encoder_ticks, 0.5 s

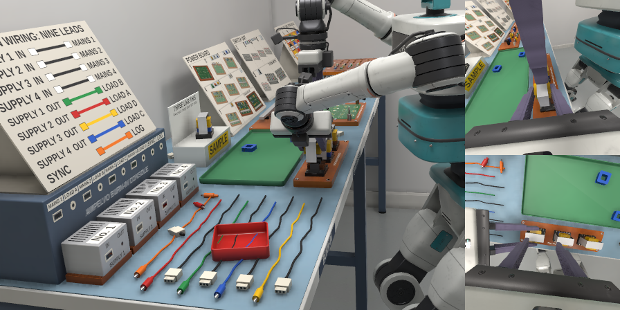R joints 125 -1 -104 86 -54 80 -82, 378 75 148, 1 0 -100, -31 -95 0, 72. L joints 109 55 -122 103 -23 59 -90, 392 103 87, -25 -78 -58, -95 30 0, 41. Torso joints 297. Base. Camera 546 1383 466, 3 -96 -29, -100 -1 -8
3465,2037,869,3025,1431,2963,1112,72,3289,2675,664,3215,1781,2723,1018,41,297,0,0,2048

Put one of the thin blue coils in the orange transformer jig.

3474,2246,818,3228,1386,2933,1107,56,3193,2491,698,2937,1853,2791,945,31,297,0,0,2048
